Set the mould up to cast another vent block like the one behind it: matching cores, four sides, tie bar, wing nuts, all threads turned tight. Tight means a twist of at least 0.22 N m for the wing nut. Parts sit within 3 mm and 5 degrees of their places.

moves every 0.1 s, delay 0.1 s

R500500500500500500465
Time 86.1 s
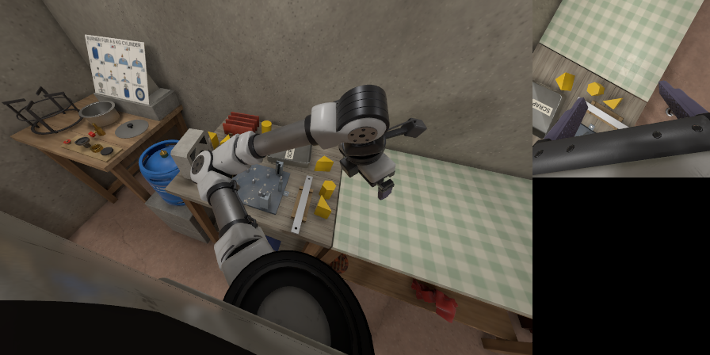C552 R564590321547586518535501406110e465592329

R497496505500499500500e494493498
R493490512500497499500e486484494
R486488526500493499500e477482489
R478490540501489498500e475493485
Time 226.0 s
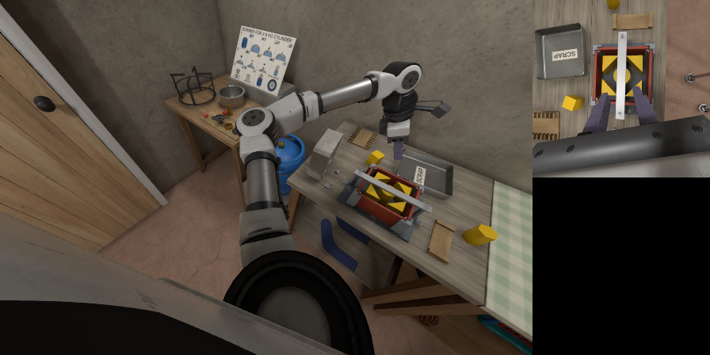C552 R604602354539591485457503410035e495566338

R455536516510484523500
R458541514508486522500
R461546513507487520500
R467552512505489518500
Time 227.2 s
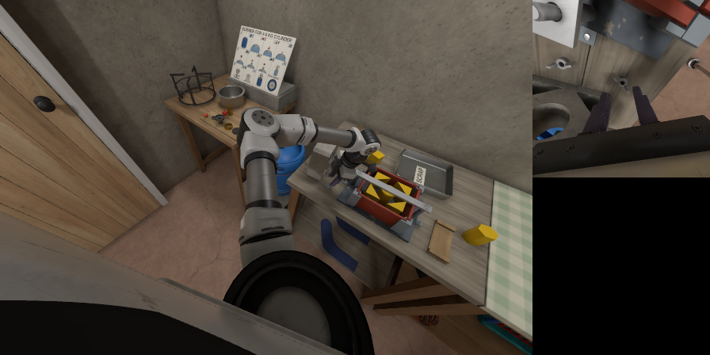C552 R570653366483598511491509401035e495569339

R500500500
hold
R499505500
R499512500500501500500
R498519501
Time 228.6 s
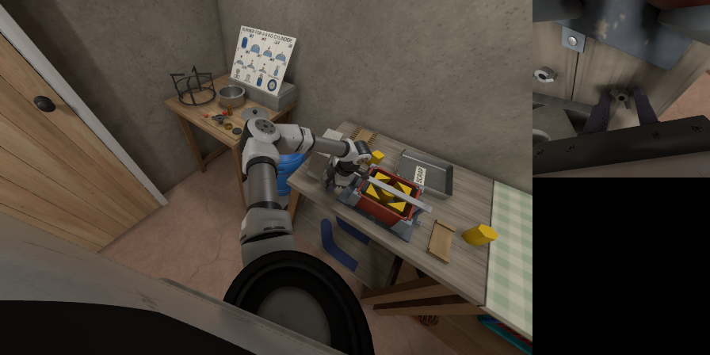C552 R569664366484598511489509401035e496575339

hold
hold
hold
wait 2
R500489500
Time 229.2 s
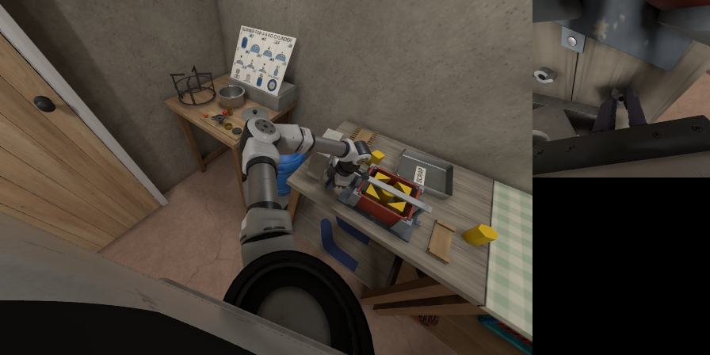C552 R569665366484598511489509401017e496575339

R502477499
R509461495
R518453490499500500500
R532452484
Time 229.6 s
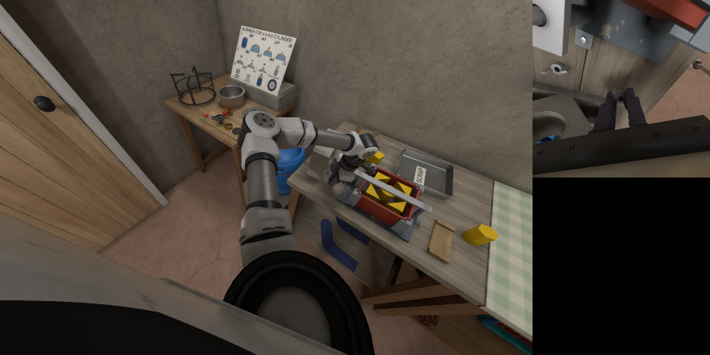C552 R571654365484598511489510401017e496570339

R542458479498500501500
R550466474498501501500
R553472473498500501500
R555478471498500500500
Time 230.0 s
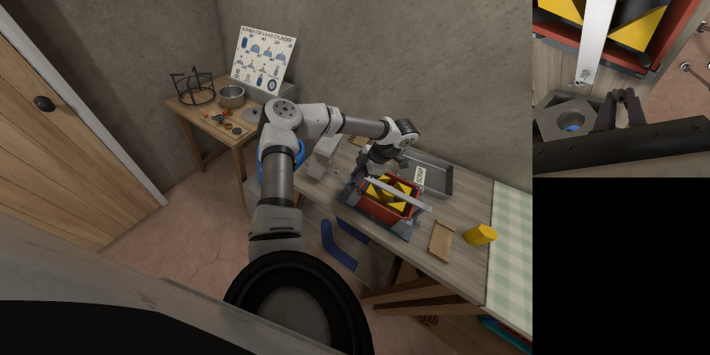C552 R589638356483598509489507401017e508563339

R556483471498500500500
R558487471498500500500
R559490471498500500500
R559495470
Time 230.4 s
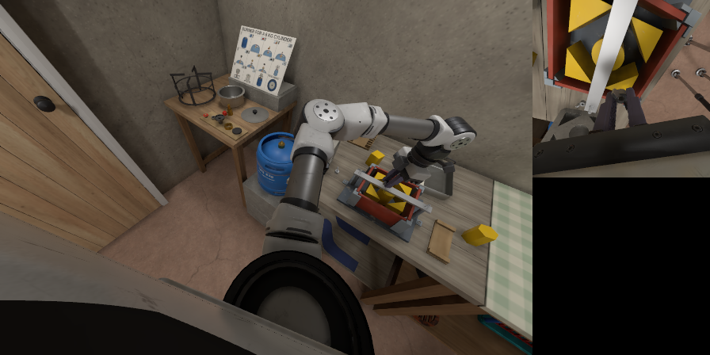C552 R612631345482598506489504401017e529562335

R558499470498500499500
R556505472
R551509475499500500500
R537514481499500500500
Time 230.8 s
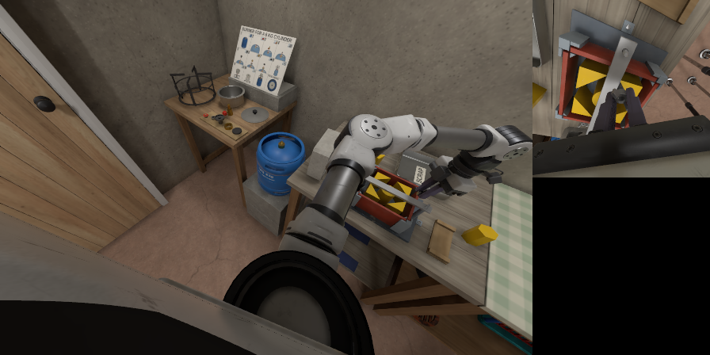C552 R635631333482598504489502401017e552565326

R522516489
R509511497
R503505499
hold
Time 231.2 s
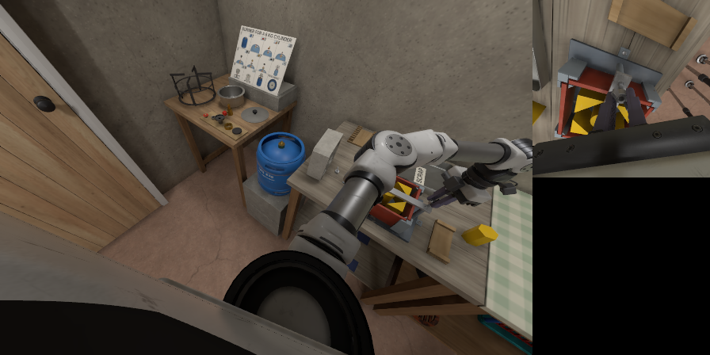C552 R643636329482598503489501401017e563570319

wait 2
R500501500
R500503500
R500506500
R500507500
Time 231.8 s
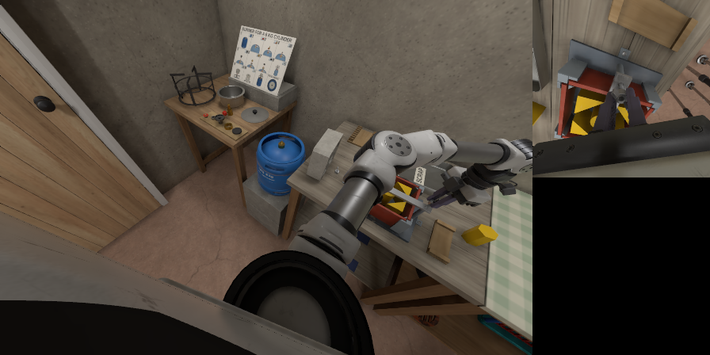C552 R643637329483598503489501401017e563570319

R500508500
R500508500
R500508500
R500506500500502500500
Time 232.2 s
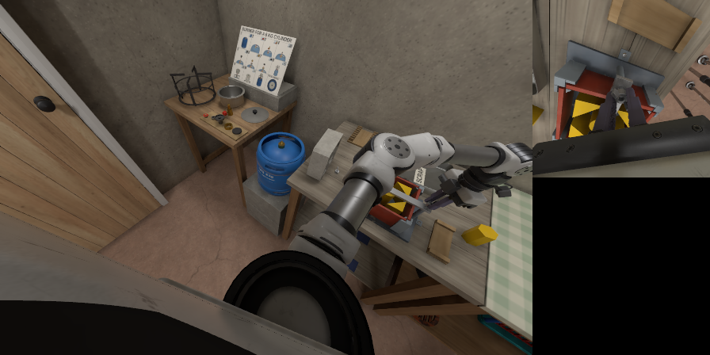C552 R643640329483598503489501401017e563571319

R500503500500514500500
R500501501500528500500
R500501501501543499500
R500501501500553499500
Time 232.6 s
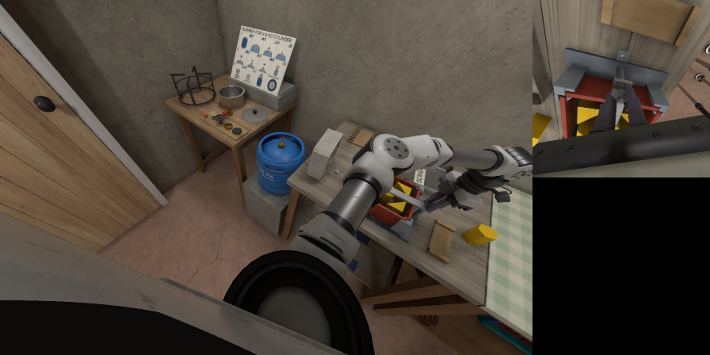C552 R643641329483598506471501404017e563572319

R500501501500558500500
R499500500501558501500
R499500500501558501500
R499500500500558501500
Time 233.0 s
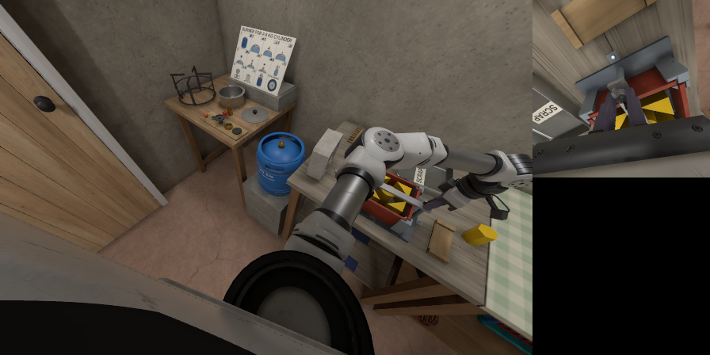C552 R643641329492598517413501451017e558570323

R499500500500559501500
R498500500500557501500
R498500500500547501500
R498500500500535501525
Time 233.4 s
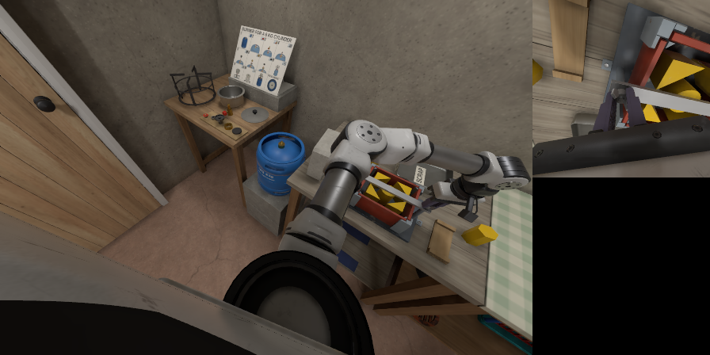C552 R643641329506598518405500530017e550569328

R498500500500519501500
R498500500500507501500
hold
R500500500
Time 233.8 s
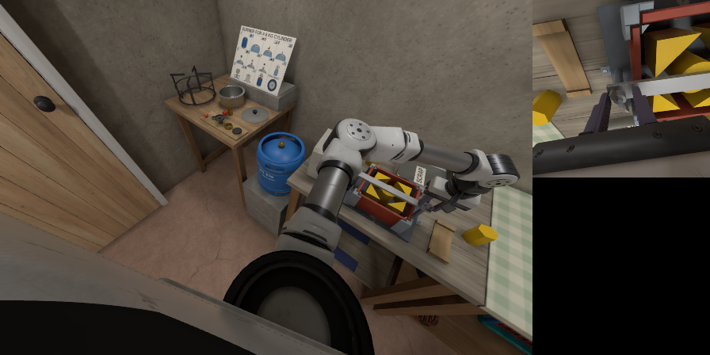C552 R643641329511598515419500559033e547569329

hold
R501500501499499501500
R507499504492496505500
R513498506486492509500
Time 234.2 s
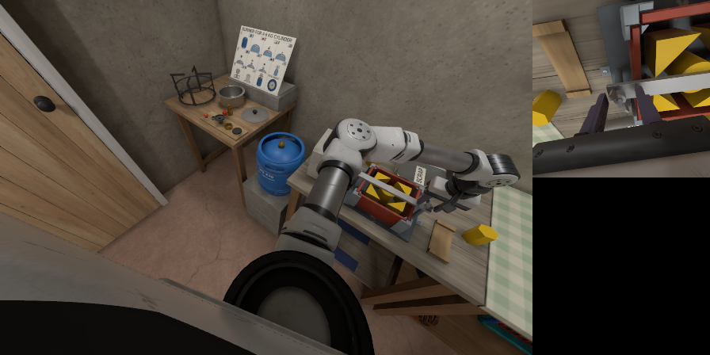C552 R643641329510598515419499559042e548569329

R518499507487487507500
R519500505494484503500
R519500500499483501500
R518500494501483500500
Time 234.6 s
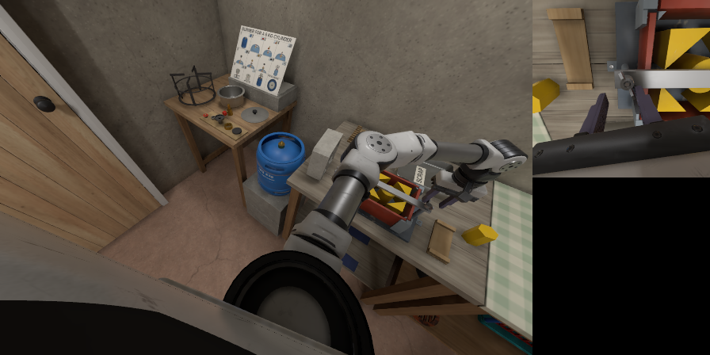C552 R648641331500600501412500548042e559573323

R512500488500483500500
R504500484500482499500
R497500482500482499500
R494500482500482499500
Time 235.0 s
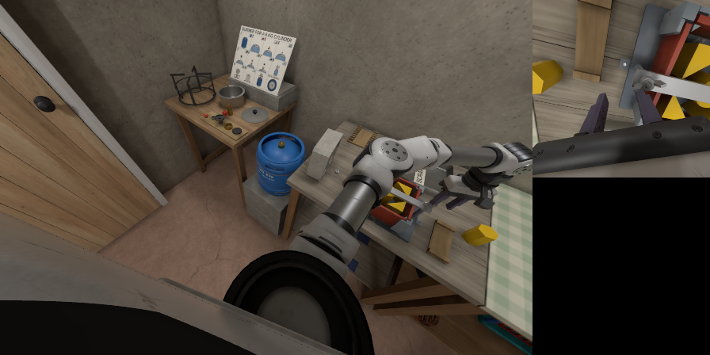C552 R653641328500600501402499522042e563574319

R488500488500482500500
R482500497500482501500
R481500508500482500500
R483500515500482500500
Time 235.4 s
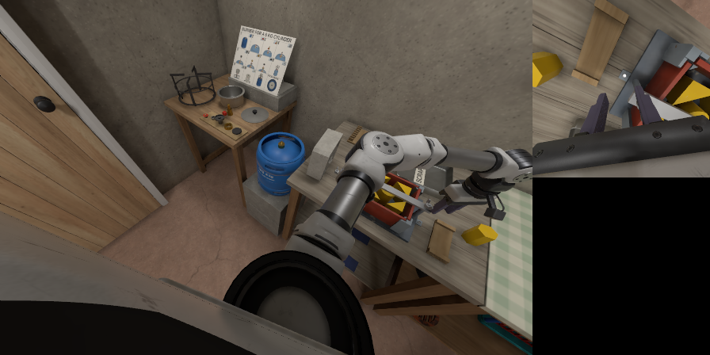C552 R649641323500600502400500497041e559572323

R487500521500483500500
R491500524500483500500
R497501526500482500500
R504501524500482500500
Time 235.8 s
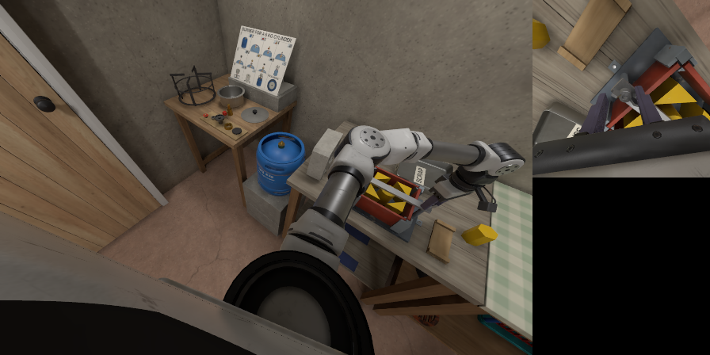C552 R645641329501600501403501476042e554571326

R511501517500483501500
R516500510500483500500
R516500501500483500500
R515500493500482499500
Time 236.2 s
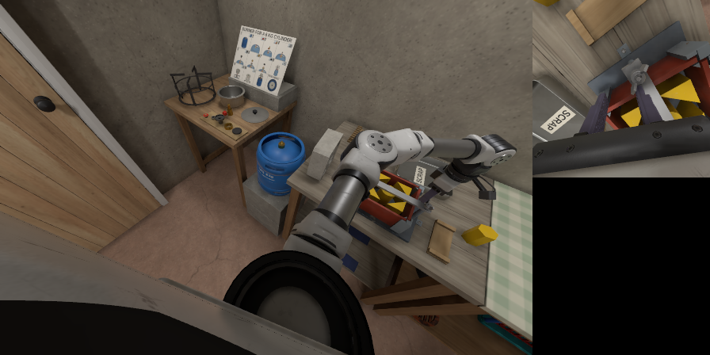C552 R648641337500600501413500450042e558573323

R513500486500483500500
R510500484500483500500
R502500483500483500500
R493500485500483500500
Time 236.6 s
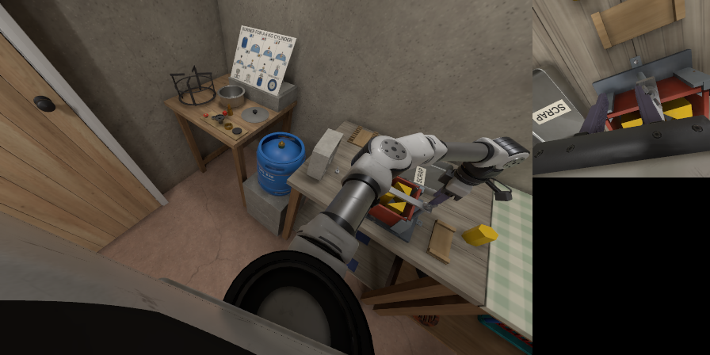C552 R652641334500600501426501433041e563573319

R492500490500489500500
hold
R499500499
R499500501500500500500
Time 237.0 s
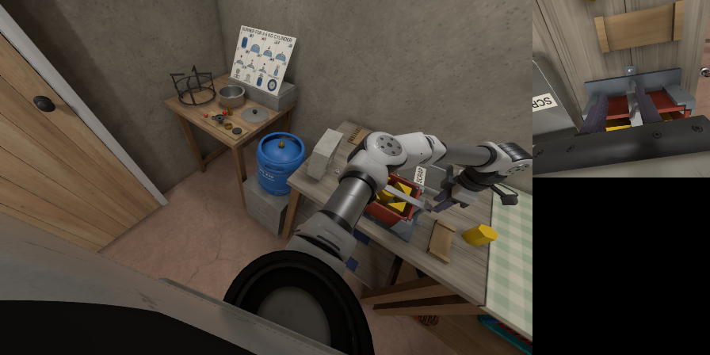C552 R651641329500600501440501420042e561572321

hold
hold
R495500499500496500500
R490500498500492500500
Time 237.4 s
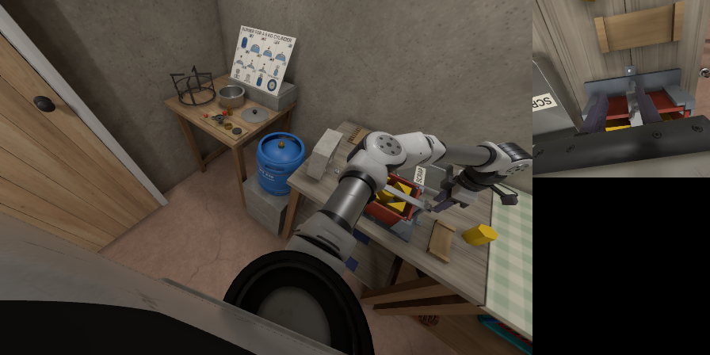C552 R651641329500600501440501420042e560572321

R484500501500487500500
R480500506500485500500
R477500511500483500500
R478501513500483500500
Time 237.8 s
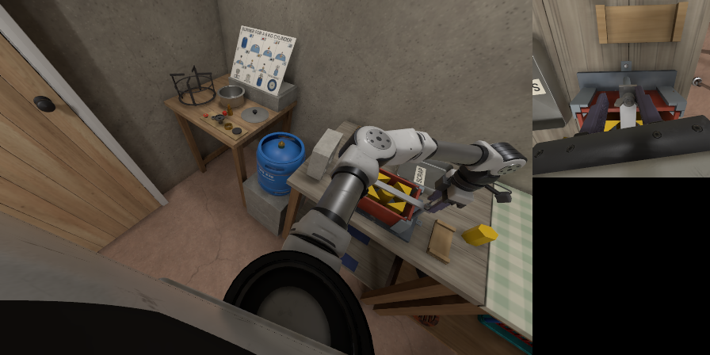C552 R645641330500600502454502411041e555570325

R485500517500483500500
R493500519500483500500
R502500518500483500500
R508501515500483500500
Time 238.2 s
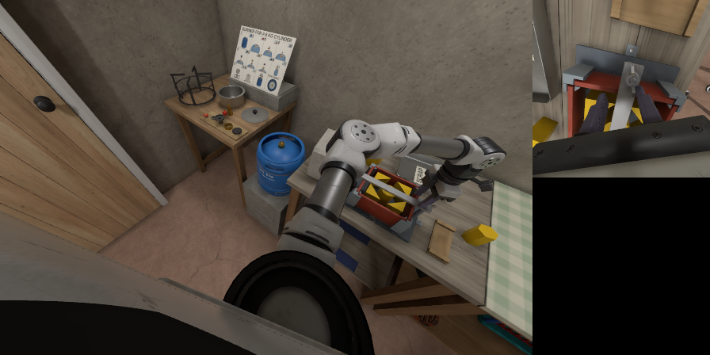C552 R639641336501600501476502403042e549570329

R514501508500483500500
R516500503500483500500
R517500497500483500500
R516500493500483500500
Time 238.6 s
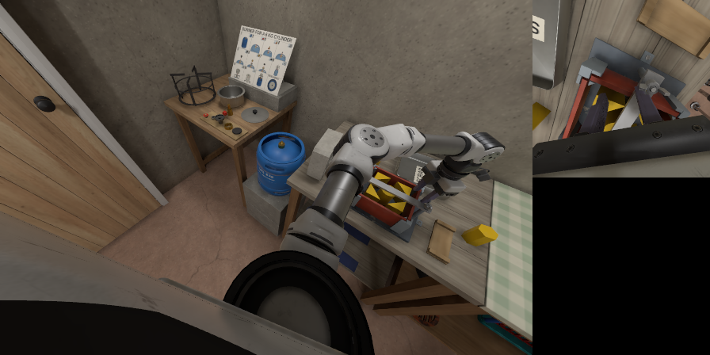C552 R643642340500600501500501400042e554571326

R510501486500483500500
R502500482500483500500
R493500481500483499500
R486500483500484499500
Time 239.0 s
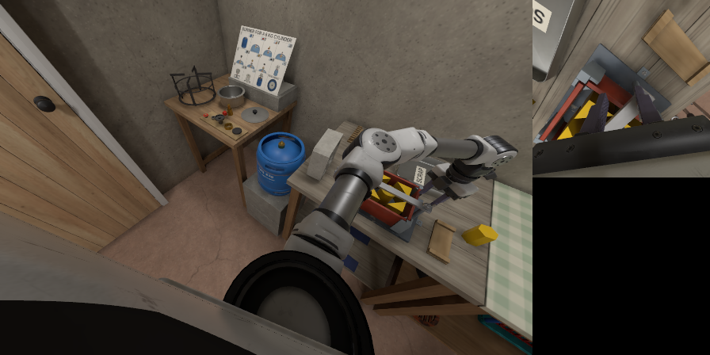C552 R647642335500600501524501403041e558571323

R480500486500484500500
R477500489500483501500
R477500495499483501500
R479500502499483500500
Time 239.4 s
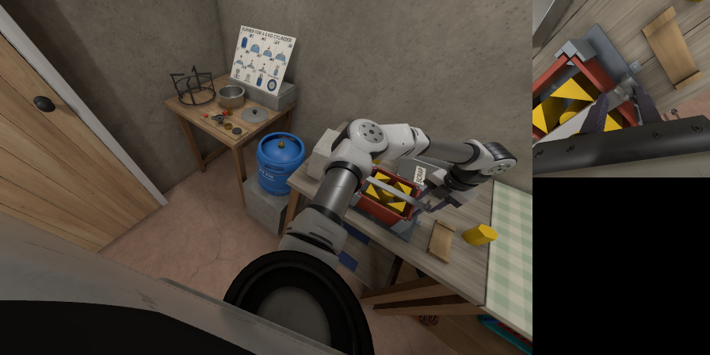C552 R640642330500600502546501411042e550568327

R483500510500483500500
R488500514500483500500
R497500517500483500500
R505501516500483500500
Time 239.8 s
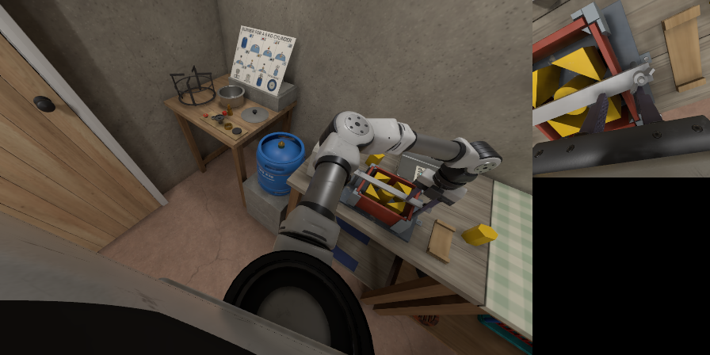C552 R634642332500600501565501424042e544566331

R511501513500483500500
R513501511500483500500
R515500504500483500500
R516500495500484500500
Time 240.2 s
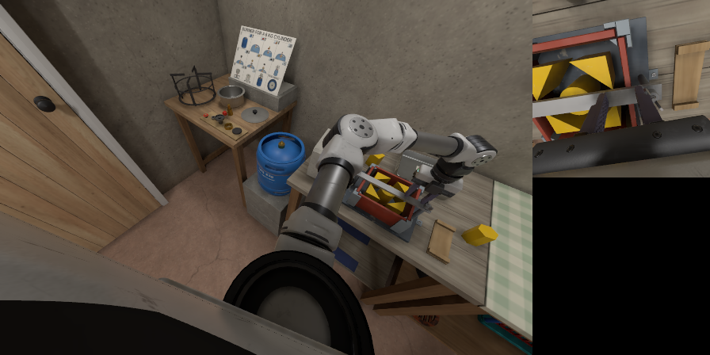C552 R637642338500600501581500442041e547567329

R514500487500483500500
R510500482500483500500
R507501480500486500500
R505501482500489500460
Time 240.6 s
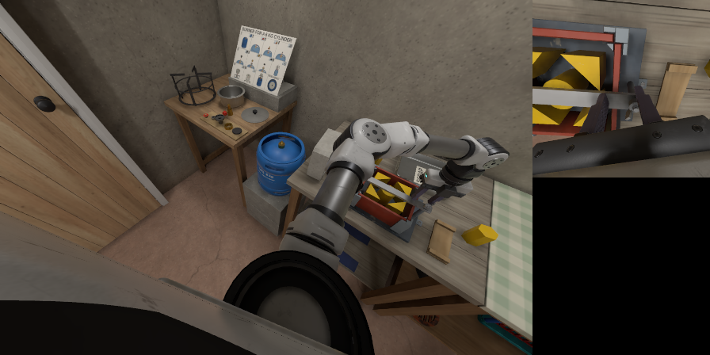C552 R642642334500600501593501463041e553567326

R503501488
hold
hold
hold
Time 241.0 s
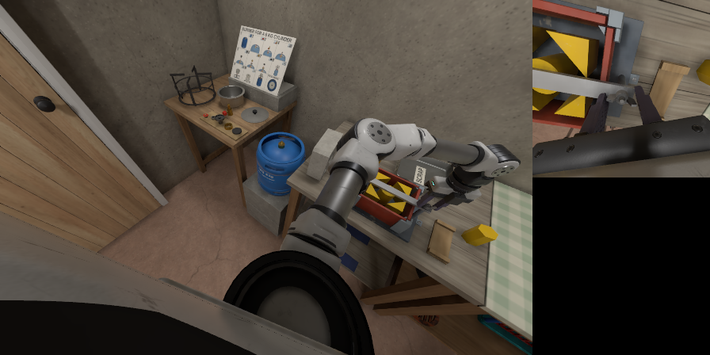C552 R643642329500600501596501472041e554567325

R500500500500500499500
hold
R500500501500500500500
hold
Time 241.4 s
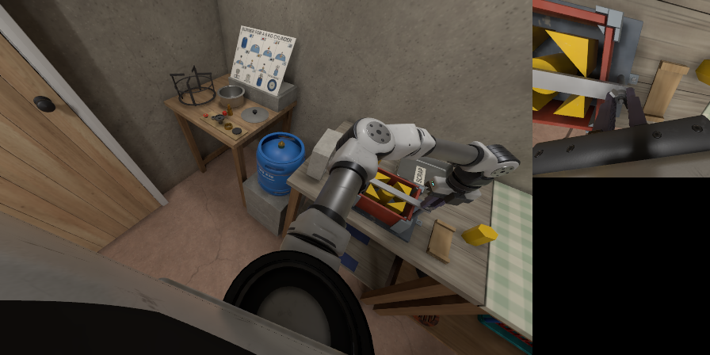C552 R643642329501600501596500472017e553566326

hold
R499500501500518500500
R499500501500536500500
R499500501501546500500
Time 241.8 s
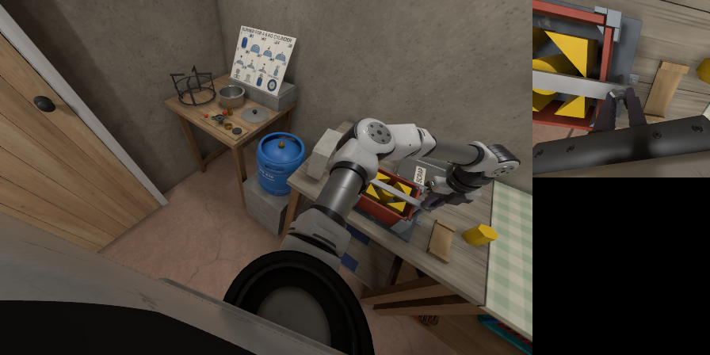C552 R643642329500600501594500465017e554567325

R499500501501547500500
R499500501500547500500
R499500501500546500500
R499500501500538500500
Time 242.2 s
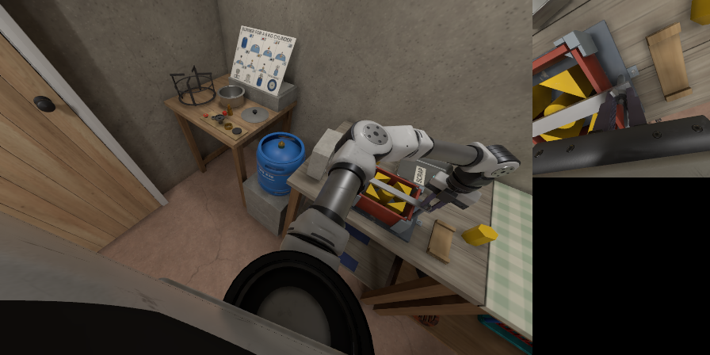C552 R643642328500600501554501416017e553568326

R499500502501529500500
R499500502501524500500
R499500502500523500500
R499500502500522501500
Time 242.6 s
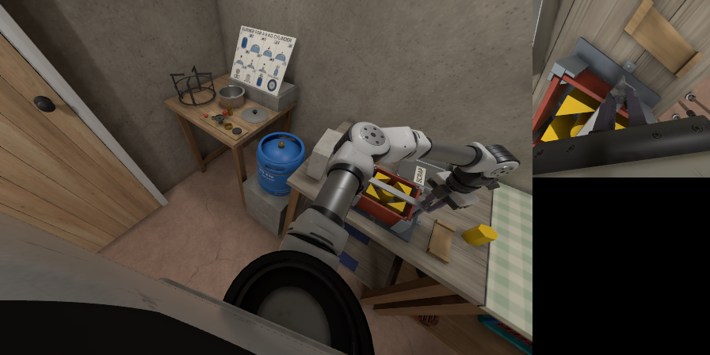C552 R643643328501600501512501401017e553570326

R499500502501522501500
R499500502501523500500
R499500502501523500500
R499500502500523500500
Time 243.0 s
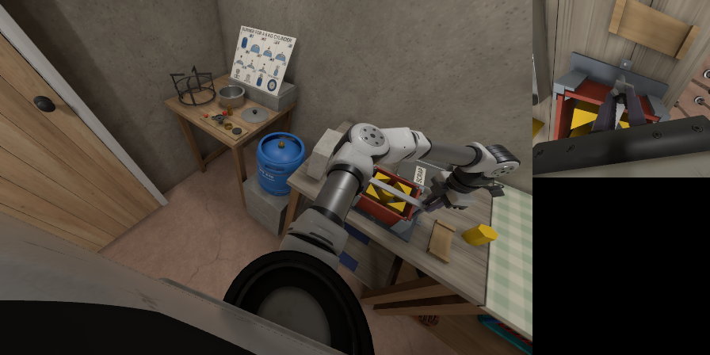C552 R643643328500600501481501402017e553570326

R499500502501522500500
R499500502501518500500
R500500502501513500500
R500500502500509500500
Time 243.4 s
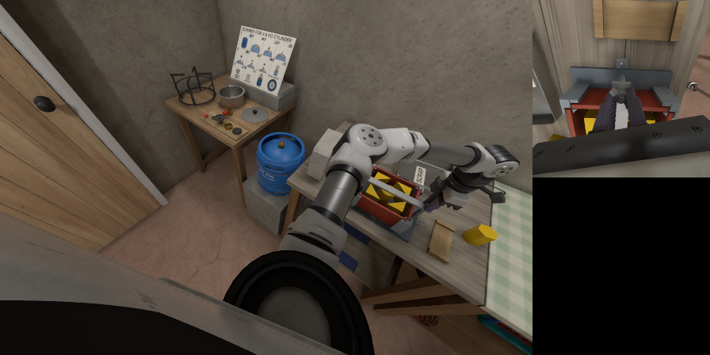C552 R643643328501600501455501411017e553571327

R500500502500508500500
R500500502500509500500
R500500502501509500500
R500500500500497500500
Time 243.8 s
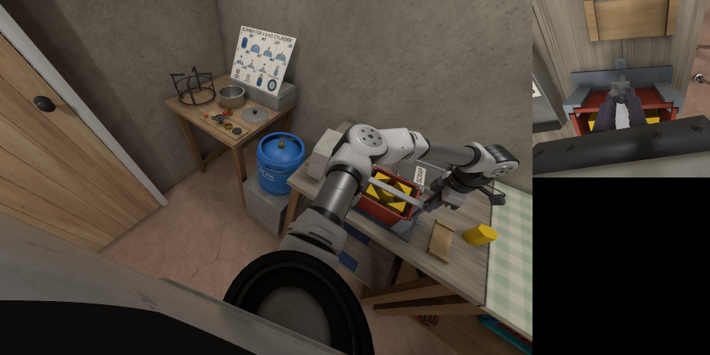C552 R643643328501600501446501416017e553571327

hold
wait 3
R500500500500500500517
hold
hold
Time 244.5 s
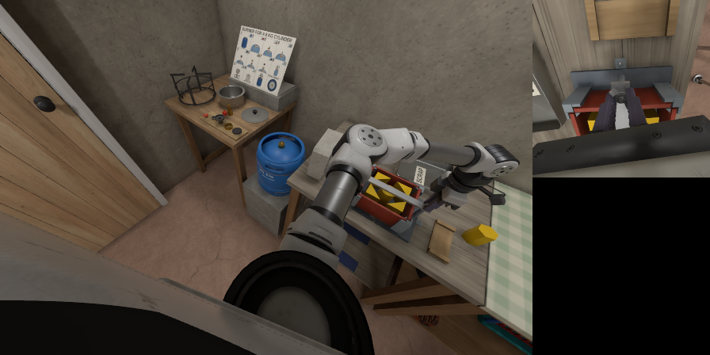C552 R643643328501600501448501415017e553571327

hold
hold
hold
hold
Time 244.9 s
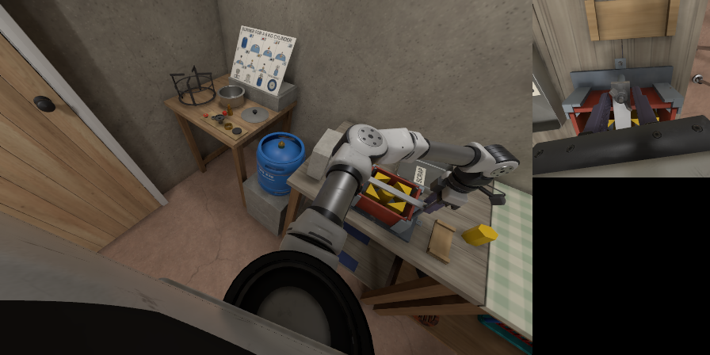C552 R643643328501600501448501415034e553571327

hold
R500491500
R499480501500501500500
R495471505500503500500
R489469511500505501500
R477473523500509503500
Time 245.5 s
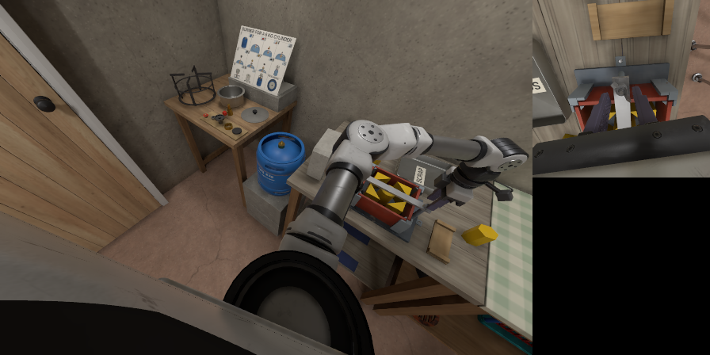C552 R642636329501600501447501415034e552568327

R467479534500513504500
R460486541500516505500
R458491543501517505500
R457496544501517505500
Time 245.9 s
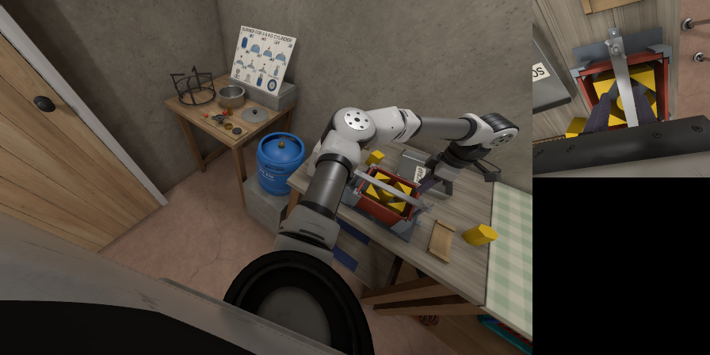C552 R631627341496600501434498425034e543563331

R457500544501517505500
R457504544502517505500
R458508544502517505500
R459513544502516505500
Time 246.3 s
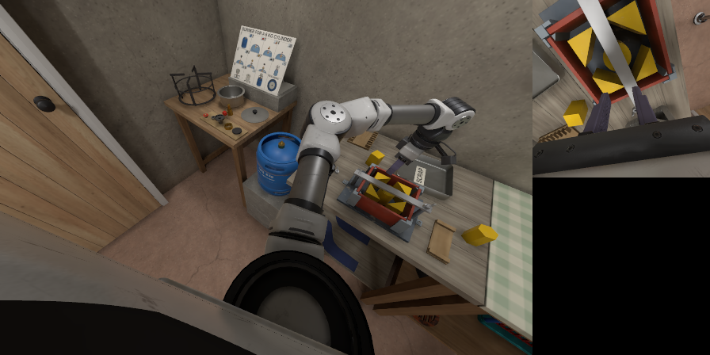C552 R613626359490599505418494443034e531562335

R459518543502515504500
R461525541503515504500
R464531538503514503500
R470539532502511503500
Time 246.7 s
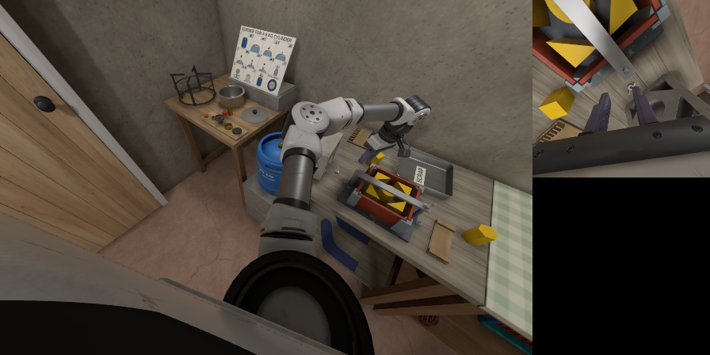C552 R597633376485598510408490462034e521565338

R477543525502508502500
R486539515
R493529508501502501500
R498515503
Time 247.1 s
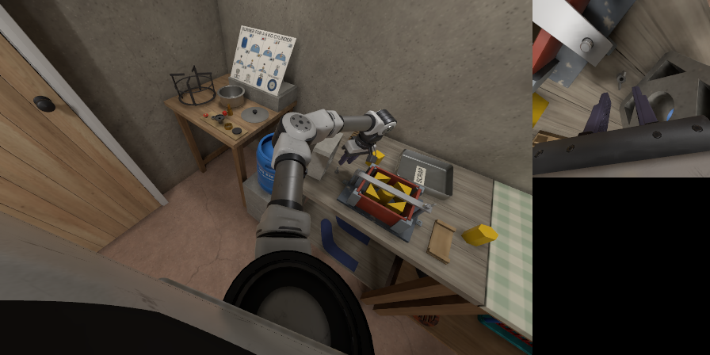C552 R588647386484598514404488473034e517572339

R500505500
hold
hold
hold
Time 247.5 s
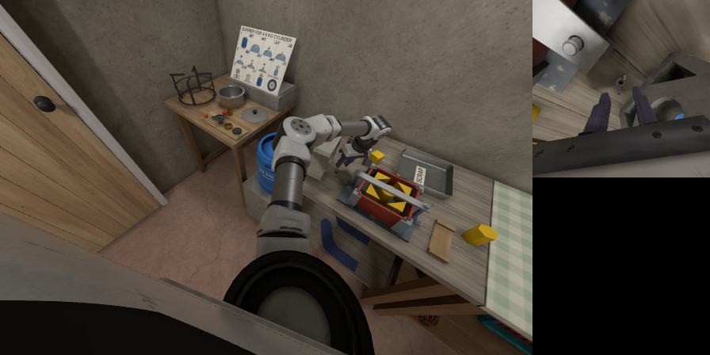C552 R586653388483597515404487474034e517574339

R498508500
R497516500499499499500
R497522501
R498521502
